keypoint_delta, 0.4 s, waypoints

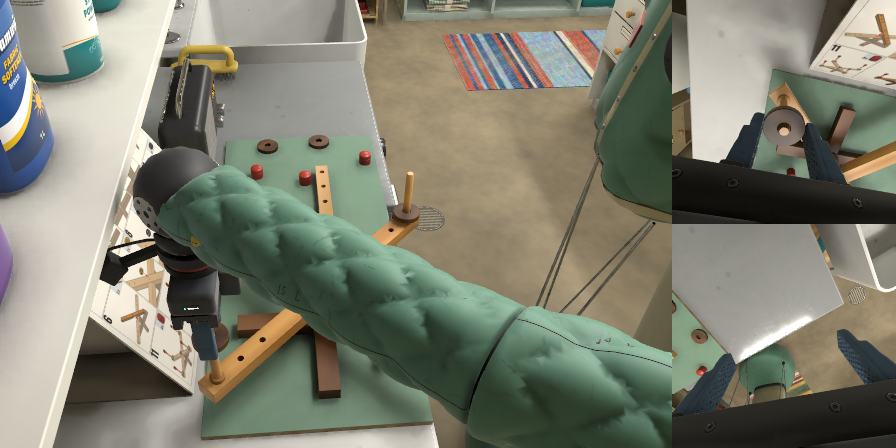R -5 499 1389, 0 100 0, 24 0 97, 110. L -144 585 477, 1 100 0, -7 0 100, 43. Camera 769, 0 66 75, 100 -1 0

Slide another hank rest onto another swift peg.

R500500500 L499520501501500495500500505
